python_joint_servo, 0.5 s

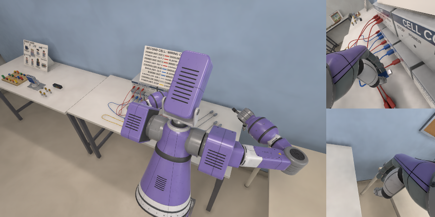R joints 82 71 -68 127 41 -88 94, 466 -307 192, 7 6 -100, 78 -62 2, 25, tips 15 27 124, 24 67 125, 7 66 125, -10 41 66. L joints 66 40 -51 87 21 -108 120, 530 340 74, 11 1 -99, 1 -100 -1, 10, tips 15 -33 125, 24 -58 126, 7 -58 126, -11 -43 55. Torso joints 467. Base. Camera -441 -195 1113, 64 34 -69, 44 -90 -3
right.servo_j([1.437, 1.245, -1.181, 2.213, 0.717, -1.532, 1.643])
right.gripper.move(0.025)
right.move_thumb(0.015, 0.027, 0.124)
right.move_index(0.024, 0.067, 0.125)
right.move_middle(0.007, 0.066, 0.125)
right.move_ring(-0.010, 0.041, 0.066)
left.servo_j([1.150, 0.699, -0.895, 1.519, 0.369, -1.889, 2.098])
left.gripper.move(0.010)
left.move_thumb(0.015, -0.033, 0.125)
left.move_index(0.024, -0.058, 0.126)
left.move_middle(0.007, -0.058, 0.126)
left.move_ring(-0.011, -0.043, 0.055)
torso.move(0.467)
base.move(0.000, 0.000, 0.000)

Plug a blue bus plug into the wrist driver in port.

right.gripper.move(0.026)
right.move_thumb(0.015, 0.026, 0.124)
right.move_index(0.024, 0.066, 0.125)
left.servo_j([1.204, 0.607, -0.904, 1.305, 0.329, -1.774, 2.049])
left.gripper.move(0.000)
left.move_thumb(0.017, -0.046, 0.121)
left.move_index(0.022, -0.052, 0.124)
left.move_middle(0.006, -0.052, 0.123)
left.move_ring(-0.011, -0.044, 0.055)
